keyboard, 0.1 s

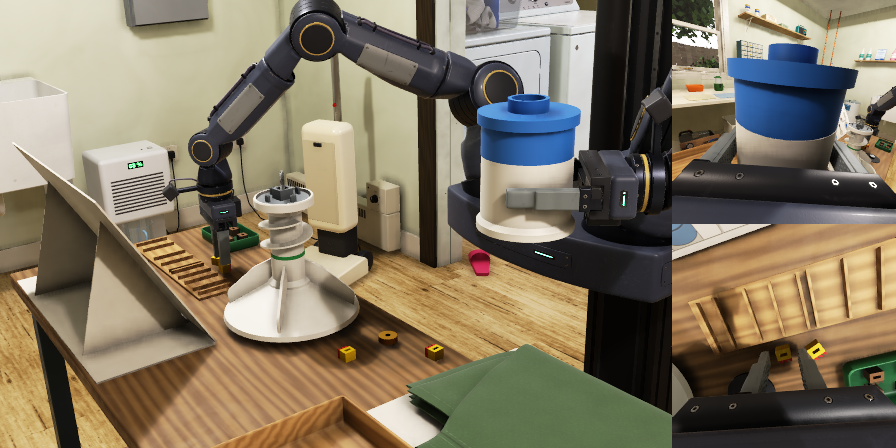R -257 580 1478, 0 100 0, -39 0 92, 36. L 188 266 853, -99 0 17, 17 0 99, 98. Base. Camera 1356, -2 34 94, 100 5 0

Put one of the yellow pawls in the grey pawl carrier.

R> x8 L> x10
